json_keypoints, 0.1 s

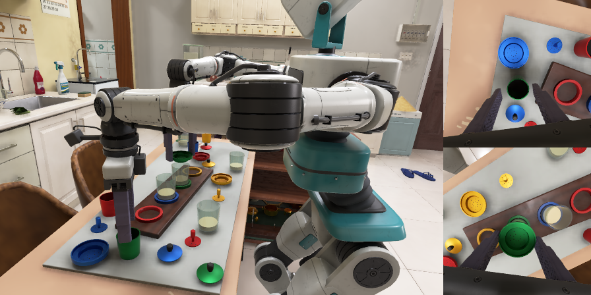R 466 -32 128, 0 -1 -100, 70 71 -1, 74. L 517 296 83, 0 0 -100, 26 -97 0, 65. Base. Camera 300 789 439, 4 -95 -32, -100 -6 4
{"right": {"points": [466.0, -30.9, 248.3, 432.9, -65.2, 128.6, 499.0, 1.9, 128.1]}, "left": {"points": [516.7, 295.9, 203.3, 527.8, 254.4, 83.5, 505.6, 336.7, 83.2]}, "base": [0.0, 0.0, 0.000]}

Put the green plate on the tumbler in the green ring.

{"right": {"points": [467.4, -28.0, 243.3, 435.5, -59.5, 123.4, 498.7, 3.7, 123.3]}, "left": {"points": [516.5, 294.8, 204.1, 527.6, 253.6, 84.1, 505.5, 335.9, 84.1]}}
